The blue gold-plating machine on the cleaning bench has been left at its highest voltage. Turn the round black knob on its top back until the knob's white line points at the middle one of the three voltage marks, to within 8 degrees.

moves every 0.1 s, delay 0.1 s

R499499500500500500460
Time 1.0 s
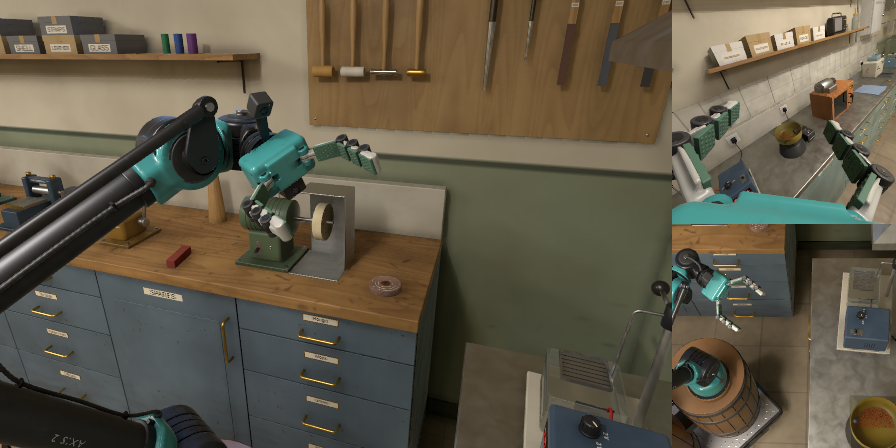C522 R500536359555507417423544453116

R506504502501500501460
R516511504503500504460
R527519506506500506500
R536526508509499508460
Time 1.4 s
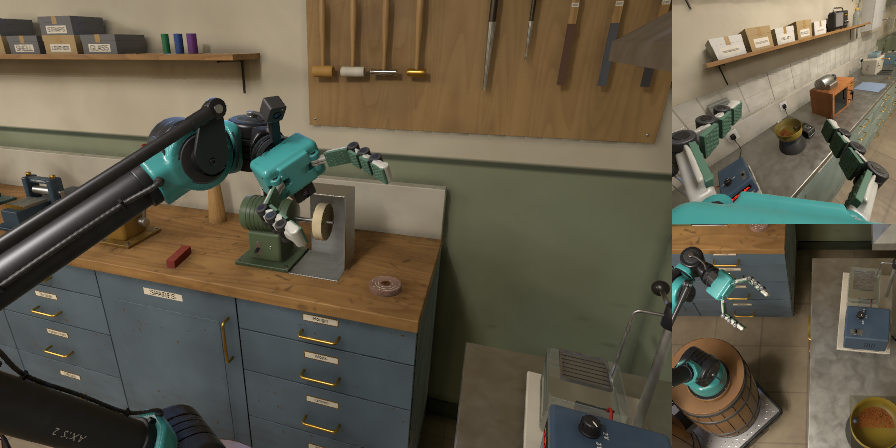C522 R505540360554511417422542455107

R542530510510499510460
R544531511510498511461
R544531511510498510500
R543532510510499510500
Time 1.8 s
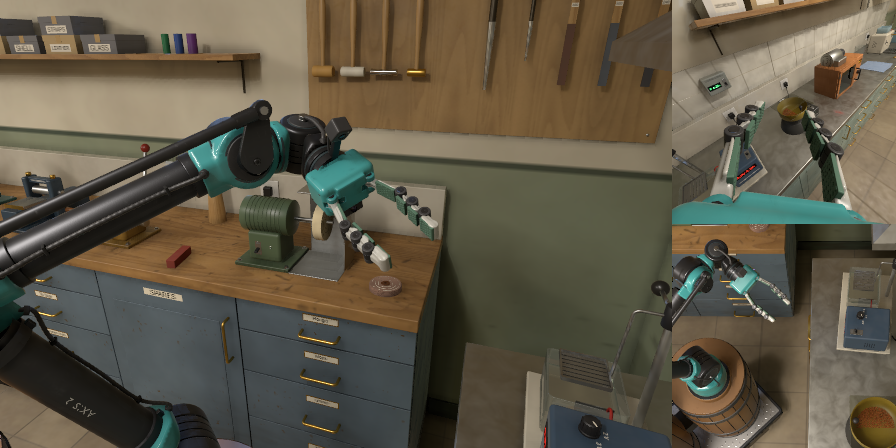C522 R522553364552530420416536459051

R543532510510499510500
R543532510511498510500
R543532511511498510500
R543532511510499510500
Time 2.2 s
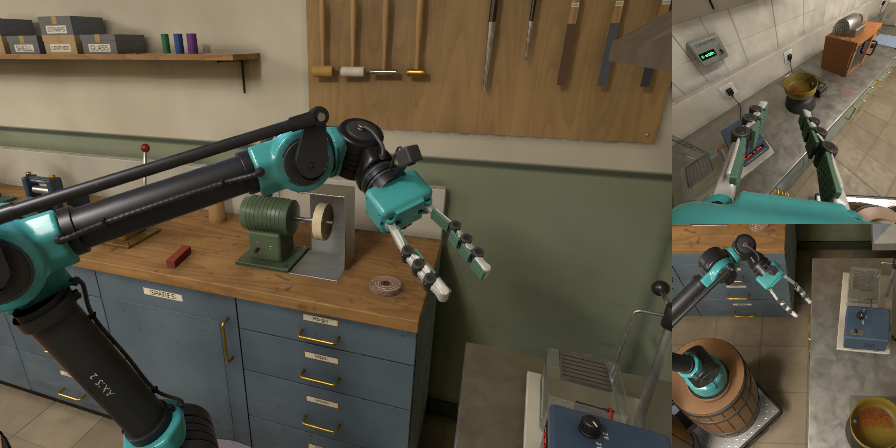C522 R541567368547548426412529463048

R543532510510499511500
R543532510510498510500
R542532510510498510500
R541533510510499510500
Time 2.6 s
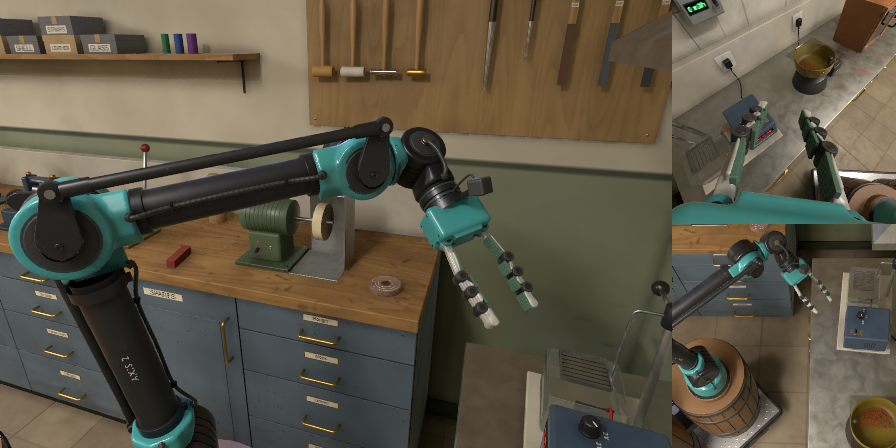C522 R560581372539564434408520466048

R541533509511499510500
R540533509510499510500
R540534509510499510500
R539535509510499509500
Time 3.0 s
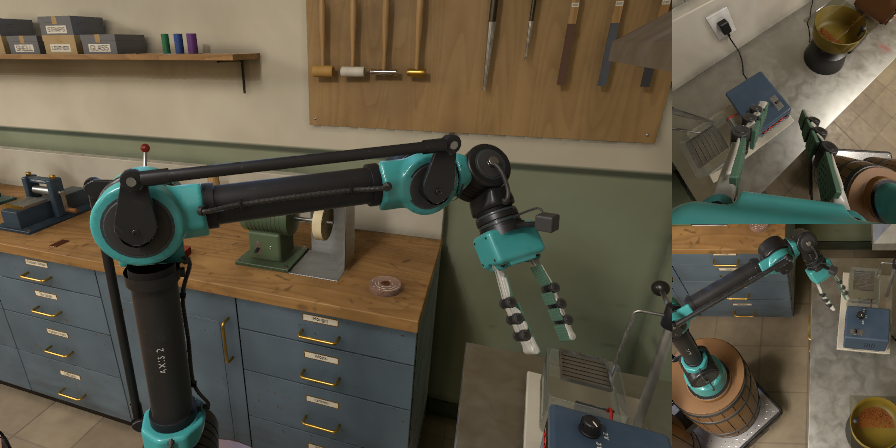C522 R577596376528578444406510467048

R536533508509499509500
R530530507508499508500
R523525505507500506500
R515518504505500504500
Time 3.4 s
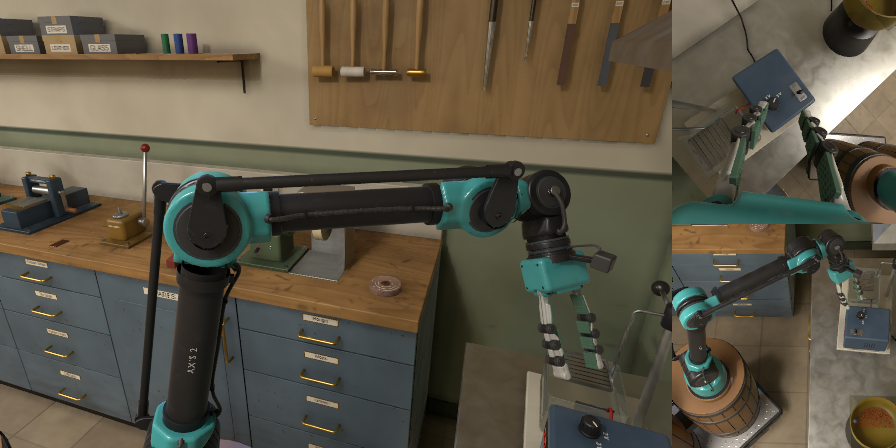C522 R591609379519587454406503467048

R509511502503500503500
R504505501502500501500
hold
hold
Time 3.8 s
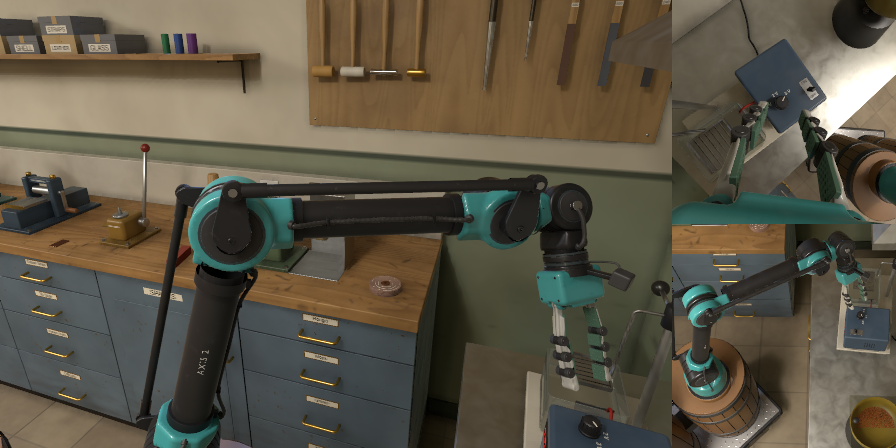C522 R596615380514590458405500467048

hold
R499499501
hold
R498497502
hold
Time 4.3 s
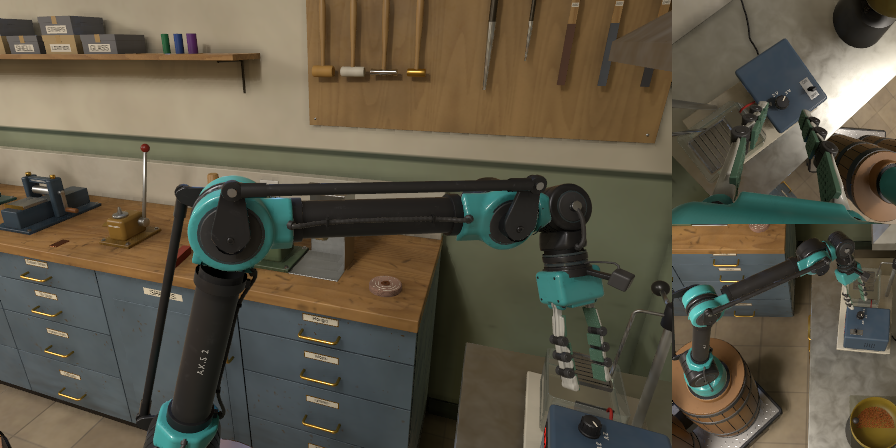C522 R596615380515590458405500467048

hold
hold
R501505496
R503512492
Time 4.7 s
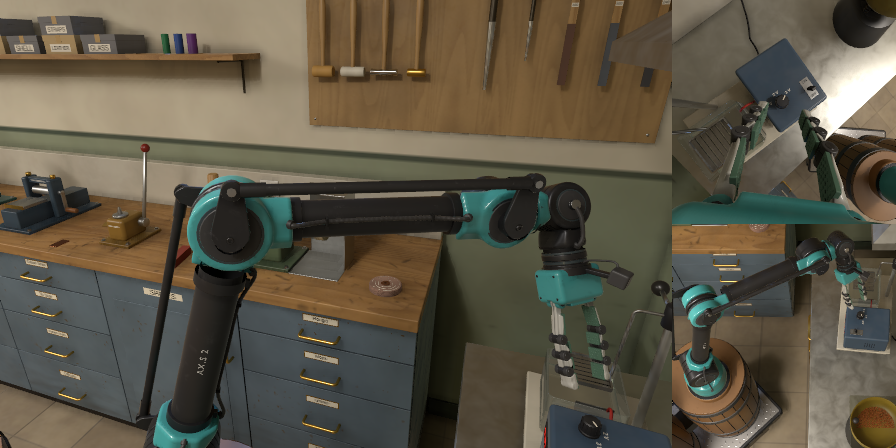C522 R596615381515590458405500467048

R504520490
R504524490
R503525491
R502522494500500500460
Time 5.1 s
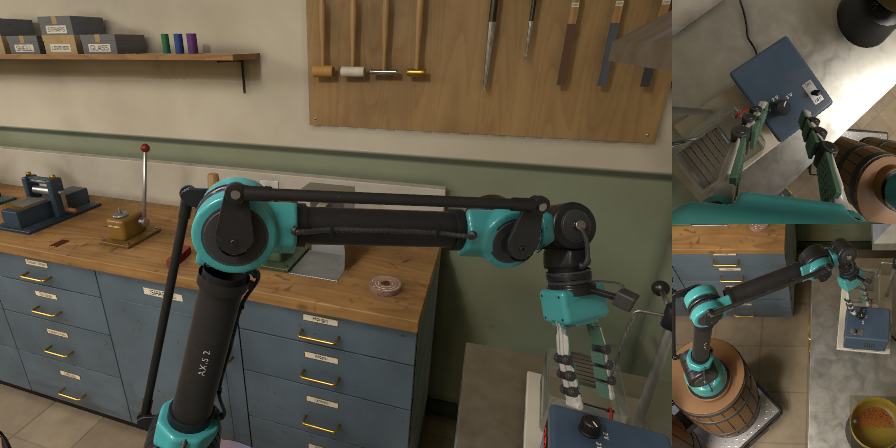C522 R597622377515590458406500467048

R500516497500500500460
R499510498500500500460
hold
hold
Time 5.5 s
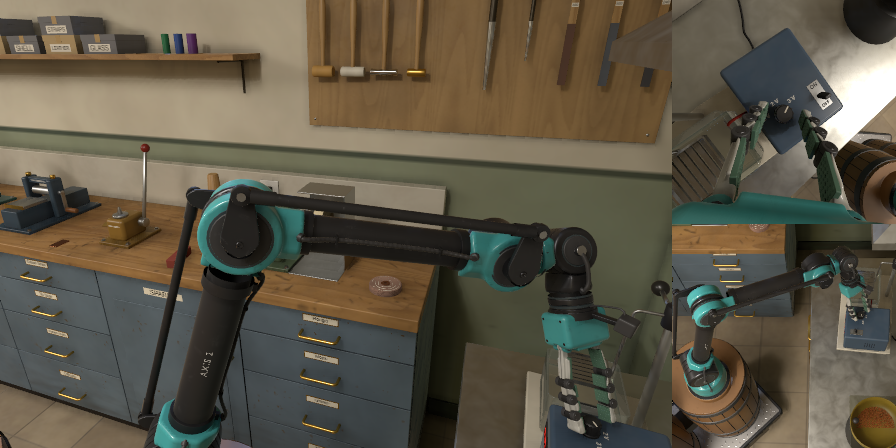C522 R599631375515590458405500467048

R499498501500500500460
R499499501500500500468
hold
hold
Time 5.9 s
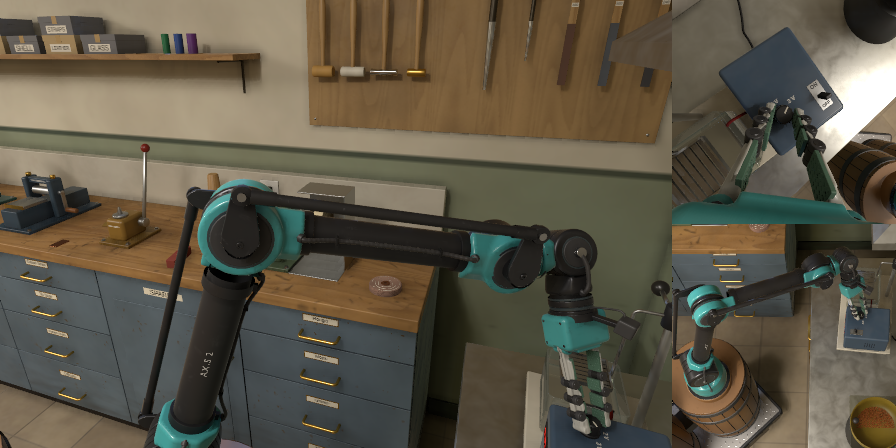C522 R599631375515590458405500467027

hold
hold
R499499501500495500500
R499499501500490500500
R499499500500485500500
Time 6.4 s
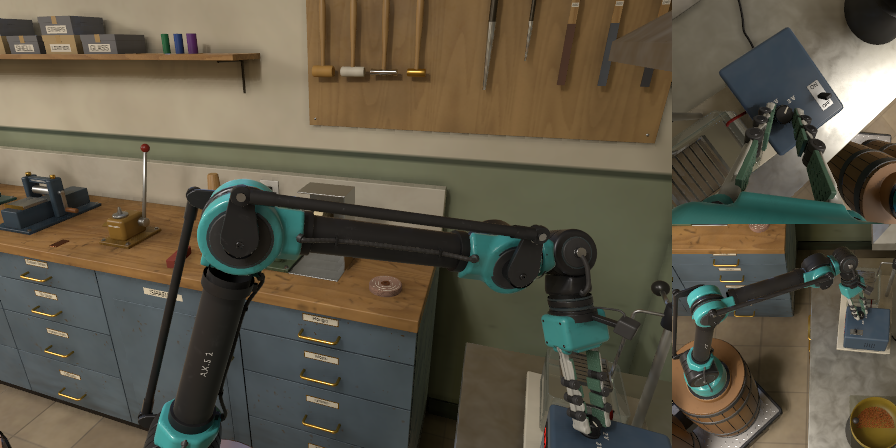C522 R598631375516590459406500465027

R499499500500482500500
R499499500500481500500
R499499500500480500500
R499499500500480500500
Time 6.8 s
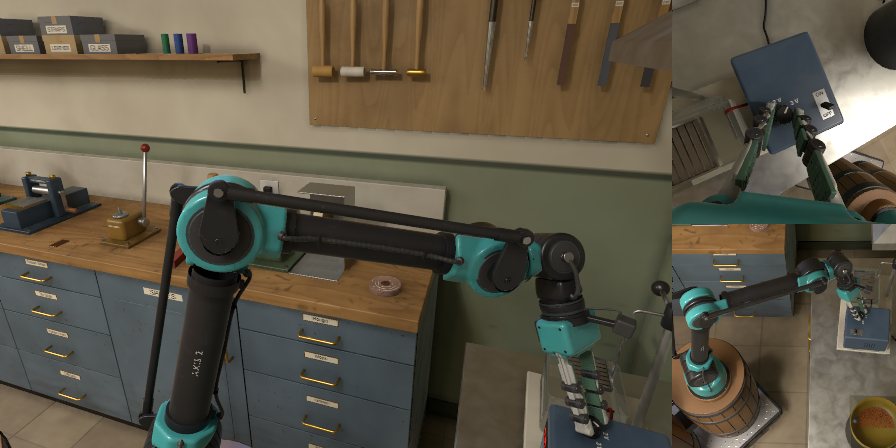C522 R598631374525590464418500443027

R499499500500480500500
R499499500500480500500
R499499500500480500500
R499499500500480500500
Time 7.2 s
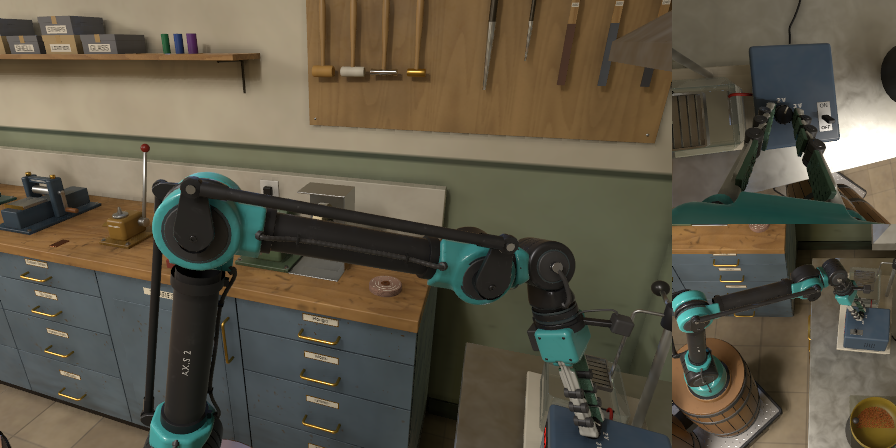C522 R598631374534590473438500422027

R499499500500480500500
R499499500500481500500
R499499500500481500500
R499499500500484500500
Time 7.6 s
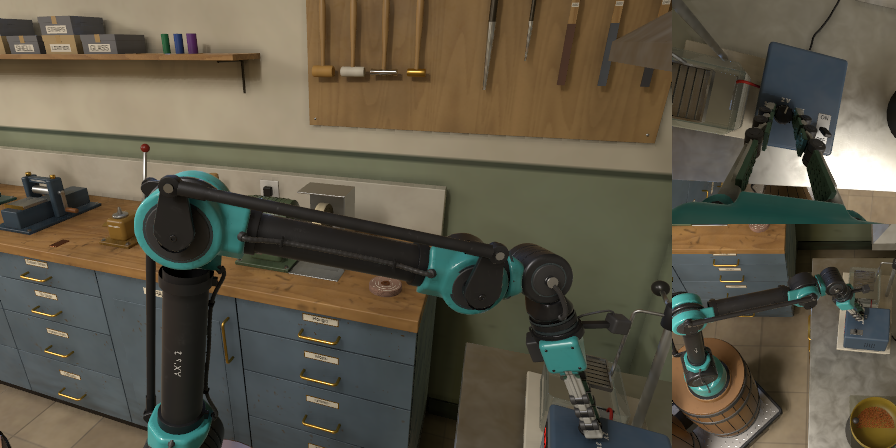C522 R598631374541590484463500407027

R499499500500488500521
hold
hold
R500499501500500499500
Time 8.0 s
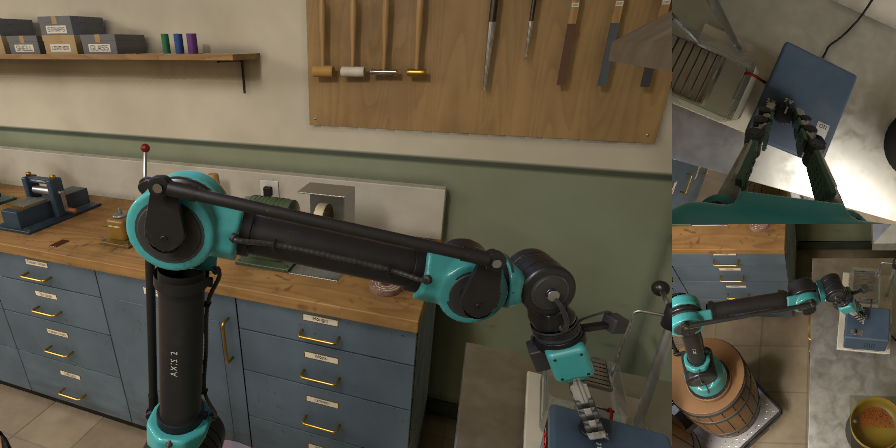C522 R598631374543590492481500402027

hold
R498498500500500500500
hold
hold
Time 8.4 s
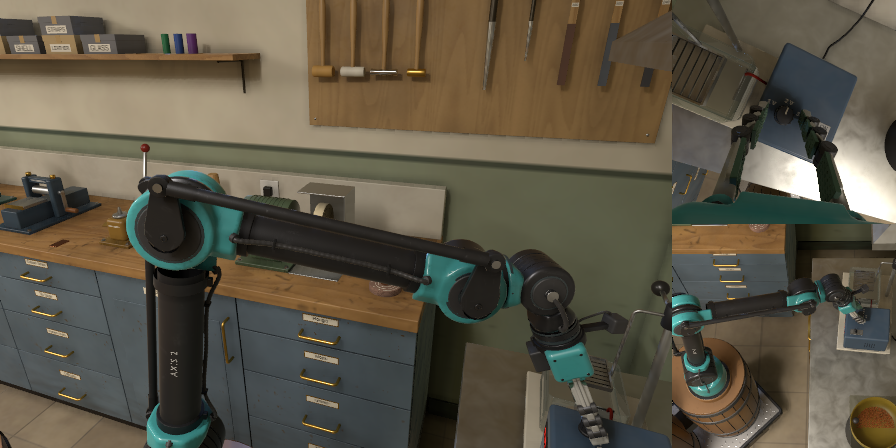C522 R598631374543590492481500402048

hold
hold
R497490501
R494479502500500500540
R488466502500500500540
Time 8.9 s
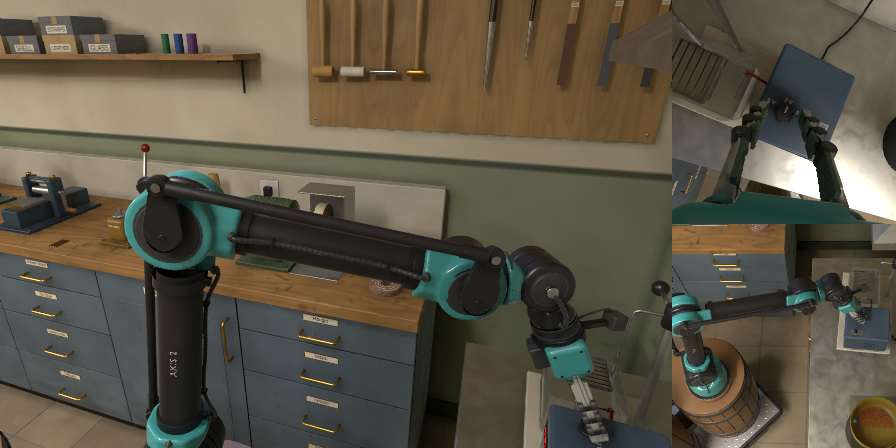C522 R597629374543590492481500402048

R484457502500500500540
R479453503500500500540
R477455503500500500540
R480464502500500499540
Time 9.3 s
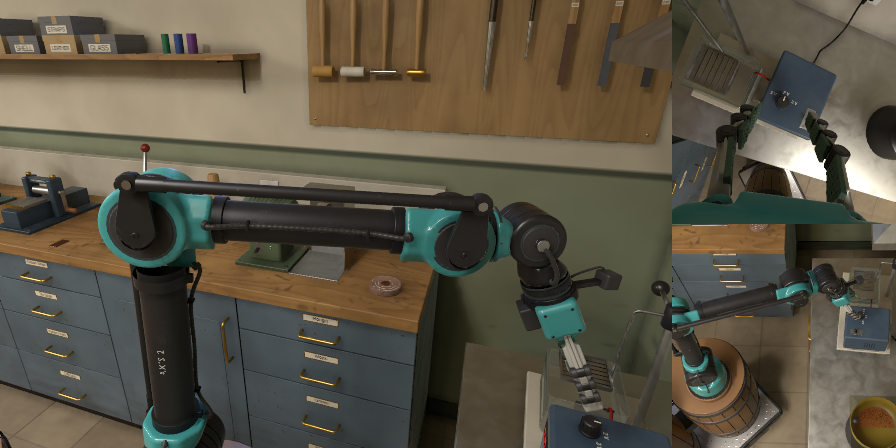C522 R592614375543590492481500402068

R486476501500500499534
R492488501
hold
hold
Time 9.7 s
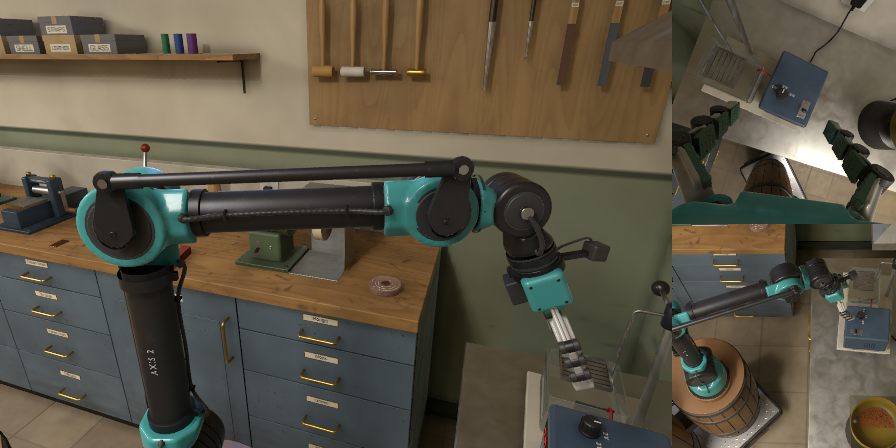C522 R585603375543590492481500402116

hold
R499498500
hold
hold
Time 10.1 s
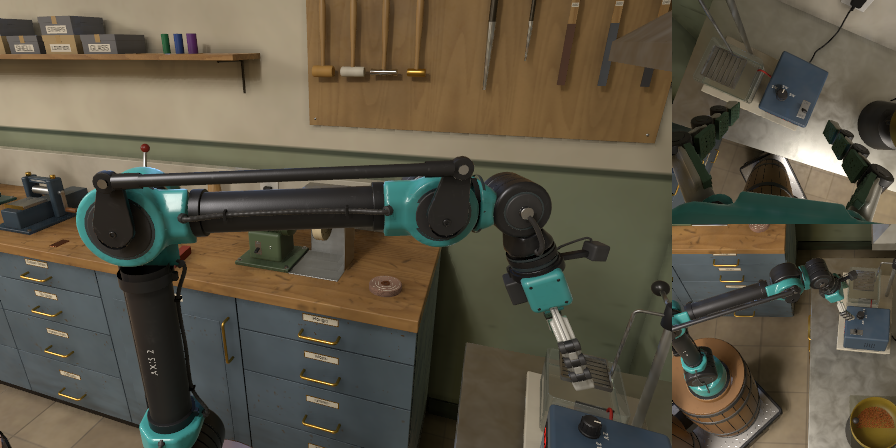C522 R585603375543590492481500402116

hold
hold
hold
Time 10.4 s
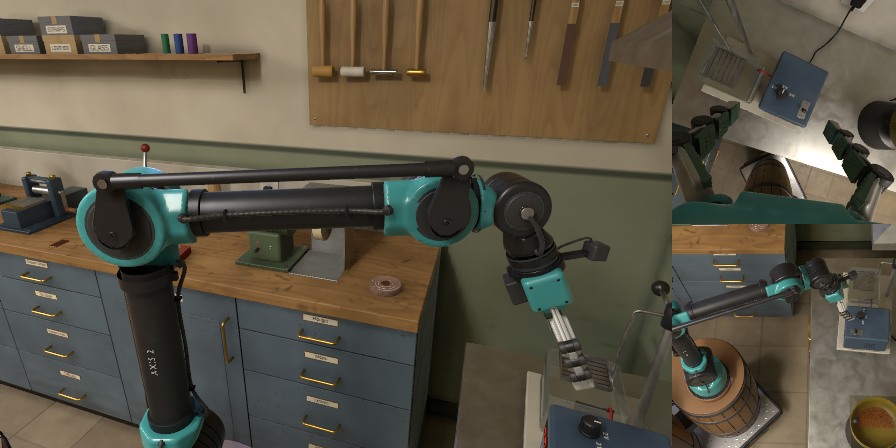C522 R585603375543590492481500402116

hold
hold
hold
hold
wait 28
done
